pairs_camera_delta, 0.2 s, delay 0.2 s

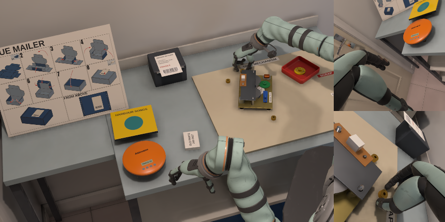R 275 -152 1794, 8 69 72, -99 -4 15, 12, tips 13 22 104, 13 57 105, 5 36 62. L 67 187 1251, 8 70 71, 91 23 -33, 81, tips 13 10 103, 18 -89 104, 3 -89 105. Base. Camera 1222, -8 -70 -71

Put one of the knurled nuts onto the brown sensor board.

R: position x=+0 y=+0 z=+0 rotation rx=+0.1 ry=+0.0 rz=+0.0 grip=-7 thumb thumb_x=+0 thumb_y=+5 thumb_z=+0 index index_x=+0 index_y=-5 index_z=+0 middle middle_x=+0 middle_y=+0 middle_z=+0 | L: position x=+0 y=+0 z=+0 rotation rx=+0.1 ry=+0.0 rz=+0.0 | base forward=+0 left=+0 turn_left=+0.0
